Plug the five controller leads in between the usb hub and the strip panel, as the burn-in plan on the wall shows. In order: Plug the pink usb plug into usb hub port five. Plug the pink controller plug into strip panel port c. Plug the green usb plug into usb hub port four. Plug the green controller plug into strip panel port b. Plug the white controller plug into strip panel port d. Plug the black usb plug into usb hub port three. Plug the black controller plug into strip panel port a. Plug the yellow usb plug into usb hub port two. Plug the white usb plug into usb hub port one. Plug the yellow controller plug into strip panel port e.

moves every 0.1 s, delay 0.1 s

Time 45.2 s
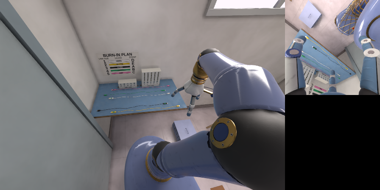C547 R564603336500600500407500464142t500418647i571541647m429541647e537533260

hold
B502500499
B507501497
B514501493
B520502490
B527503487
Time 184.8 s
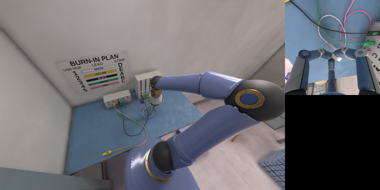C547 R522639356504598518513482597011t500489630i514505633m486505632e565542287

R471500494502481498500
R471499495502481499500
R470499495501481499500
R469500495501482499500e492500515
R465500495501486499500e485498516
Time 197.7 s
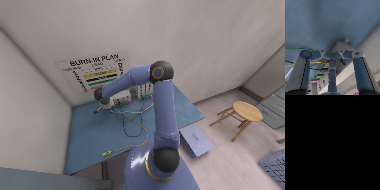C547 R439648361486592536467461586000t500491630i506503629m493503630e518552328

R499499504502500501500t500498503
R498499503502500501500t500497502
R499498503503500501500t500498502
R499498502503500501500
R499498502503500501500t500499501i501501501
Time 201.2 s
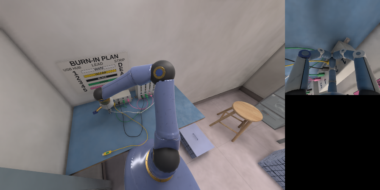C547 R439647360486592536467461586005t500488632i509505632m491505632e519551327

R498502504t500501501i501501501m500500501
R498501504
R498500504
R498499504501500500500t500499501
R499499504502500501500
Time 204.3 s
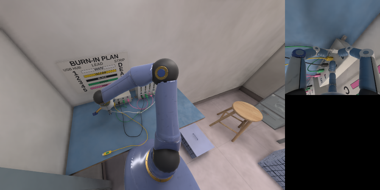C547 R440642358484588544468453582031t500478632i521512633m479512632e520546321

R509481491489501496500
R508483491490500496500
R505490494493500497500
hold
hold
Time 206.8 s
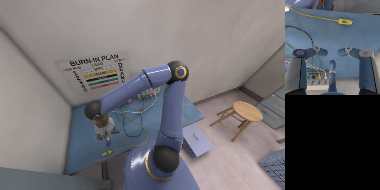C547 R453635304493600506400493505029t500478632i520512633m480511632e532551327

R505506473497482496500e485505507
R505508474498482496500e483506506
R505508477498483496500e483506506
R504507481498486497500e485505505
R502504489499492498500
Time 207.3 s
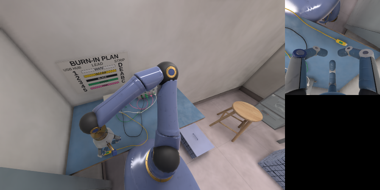C547 R456639290499600501404499473029t500478632i520512633m480511632e524554331

hold
hold
hold
R500500500e503492492
Re507478475
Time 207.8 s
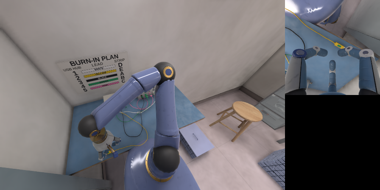C547 R456640288500600500405500469029t500478632i520512633m480511632e522555331

R501500499e509470462
Re508470457
R500500500499500500500e506473456
Re503477456
Re501481457
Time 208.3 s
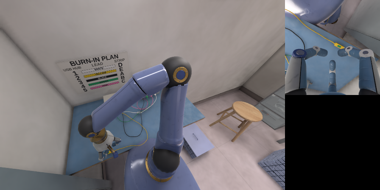C547 R456640288500600500405500469029t500478632i520512633m480511632e525541313

R500500500500500500500e500484458
Re498488460
Re497491464
R500505499i499499500m501500500e492493467
R498515496t500502499i496497498m504498498e481495464
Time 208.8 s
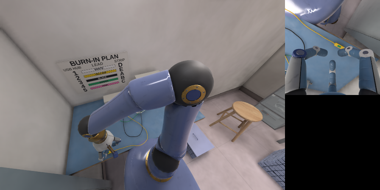C547 R456640288500600500405500469029t500478632i520512633m480511632e525533291

R496524494499500499500t500501500i499499500m501500500e470497449
R495528495t500502499i497498498m503498498e462503434
R495528497t500499500i500500501m500500501e462508443
R497524499t500500501i501500501e470509466
R499520500500500501500t500500501e479507484
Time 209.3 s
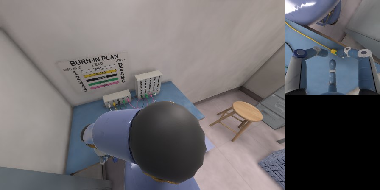C547 R454653286501600500405501468025t500479632i517510632m483510632e509533263

R500514500
R501508500t500505500i496498500m504498500
Rt500505500
R501500500t500505500i495498500m504497500
R501500500t500504500i495498500m504497500
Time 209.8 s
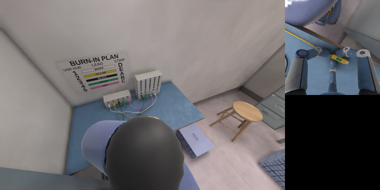C547 R454658286500600500405500468018t500483633i515508633m485509633e502535258

Rt500504500i496498500m500499500
R502500501t500500499i499499499m501499499
Rt500502498i495497497m505497497
Rt500504497i493496495m509496495
R501500500i492496495m509496495
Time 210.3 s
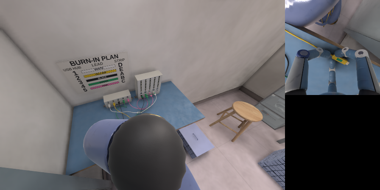C547 R454658286500600500405500468014t500486632i514506633m485507633e502535259

hold
R501499500
R501498500
R501495500
R500492500
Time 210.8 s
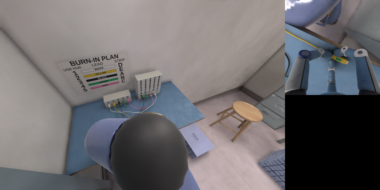C547 R455657286500600500405500468011t500489630i514504633m486505632e503535259

R500489500
R500487500
R500488501
hold
hold
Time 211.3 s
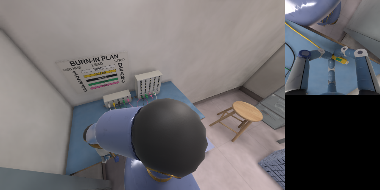C547 R455652286500600500405500468011t500489630i514504633m486505632e509533264

hold
R500505499
R500510499
R500511500
R500509501
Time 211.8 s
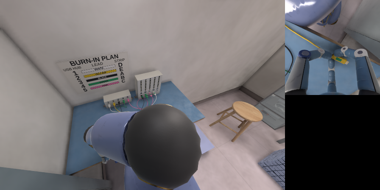C547 R455655286500600500405500468011t500489630i514504633m486505632e507533262

R501507500
R500504500
R500502500t500498501i495500497m505500497
R500501500t500493502i500503499m500503499
Rt500490502i504506500m496505500
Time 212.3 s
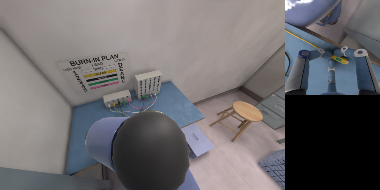C547 R455657286500600500405500468012t500488630i514504633m486505632e503535260

R500499500t500492502i504506500m496505501
R500498500t500496501i504504500m496504501
Rm498502500
hold
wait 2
R498500499500501500500
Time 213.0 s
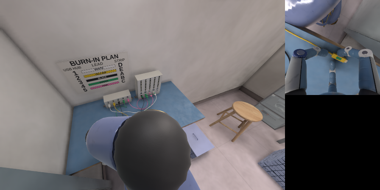C547 R455657286500600500405500468027t500479633i519511632m481511632e504535260

R496501498t500504500i498499500m502499500
R497501499500501500500t500506500i493496500m507496500
R500500500i494497500m504498500
Rt500504500m504497500
R502499500t500504500i499500500m501500500
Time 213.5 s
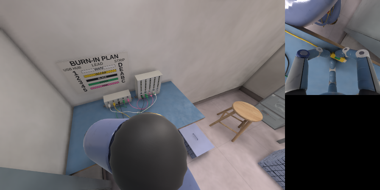C547 R454657286500600500405500470016t500485633i514508633m485508633e503535259

Rt500499499i499499499m501499499
R501500501t500500498i496498497m504498497
R501500501t500503497i492495495m508496495
hold
R502500500
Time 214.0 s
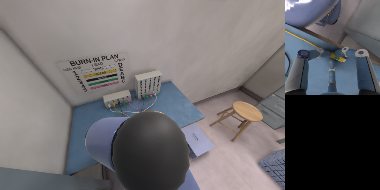C547 R455657286500600500405500470013t500488630i514505632m485506632e503535260

hold
R501498501
R500496501
R500493500e505498500
R500491500e508497502
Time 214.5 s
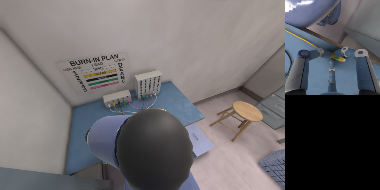C547 R455656286500600500405500470012t500488631i514505632m485506632e505534261

R500488500
R500487500
R500491500
hold
hold
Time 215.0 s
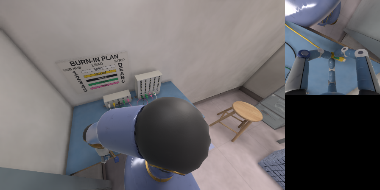C547 R455651286500600500405500470012t500488631i514505632m485506632e510533264

Ri491498496
R500499501
R498494508
R496488517500501500500
R496483525500506500500
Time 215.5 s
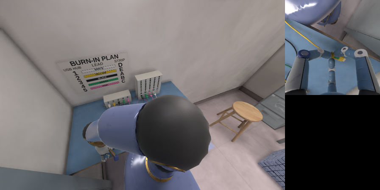C547 R455649289500600500405500470012t500488631i514505633m485506632e511532265

R498482529501511500500
R502484532501515501500e508499512
R506486533501518501500e506499506
R509488533501519501500e500500496
R511490533501519501500i491498495e497501492
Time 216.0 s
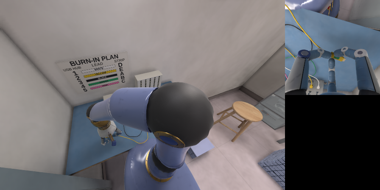C547 R456641305499600500400499494012t500488631i513505633m485506632e514532271

R514492533501519501500
R516493533501519501500
R517494532501519500500
R518495531501519500500i491499494
R520495531501519501500
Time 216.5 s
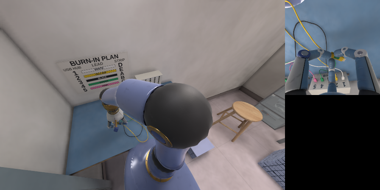C547 R464637323497600502405497530012t500488631i513505633m485506632e514532271

R521495529501519501500e505499509
R523496528501519501500m508498496e507499511
R525498527501519501500t500502500e506500509
R527498525501519500500e504500506
R528498523501519500500
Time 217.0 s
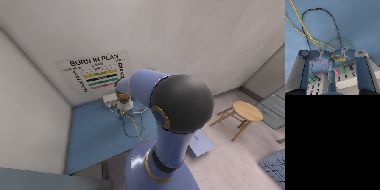C547 R477635338496600504421494561012t500488631i513505633m485506633e517531276

R530499521501519500500m509497495
R531500519501519501500
R532501517501519501500
R533502516501519500500i492498495
R534502516500518500500
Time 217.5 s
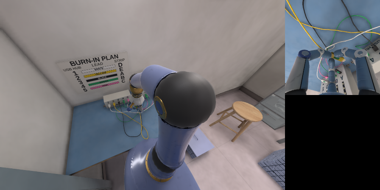C547 R494635349495600506447493585012t500488631i513505632m485506633e518531278

R535501516500516501500
R538501518501510500500
R542502520e522502514
R545502521i492497496m510497495
R544502521
